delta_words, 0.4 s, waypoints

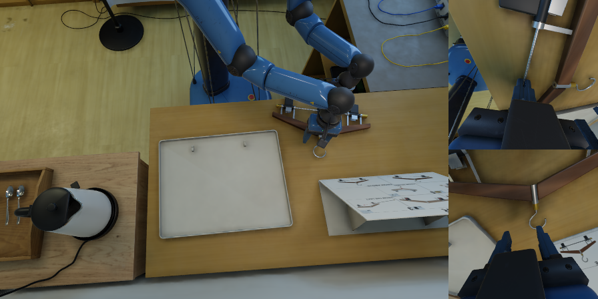R 305 820 307, 1 99 -13, 99 -3 -17, 54. L 371 878 456, -23 96 -19, -14 -22 -97, 4. Base. Camera 897, -2 95 32, 100 2 0

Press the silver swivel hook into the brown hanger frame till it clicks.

R left 71 up 38 near 36 tipnear 2 tipright 2 open 6 L left 2 near 6 tipaway 6 ccw 1 tipright 1 close 4 B500500500
